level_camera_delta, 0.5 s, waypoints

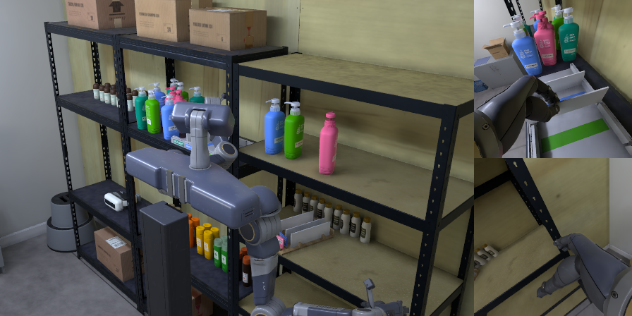R 471 1008 1262, 0 49 87, 100 0 -1, 96, tips 15 -12 123, 21 106 124, 4 106 125, -13 107 122, -28 104 102. L -122 727 2224, 29 89 36, 72 5 -69, 0, tips 15 -39 124, 23 -53 125, 7 -53 124, -10 -43 56, -22 -42 51. Base. Camera 1139, 0 37 93, 100 0 0

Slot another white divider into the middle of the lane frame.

R499499500500500500500 L503508502t503485494i499509497m499507497r500500500l501501500 B500500500
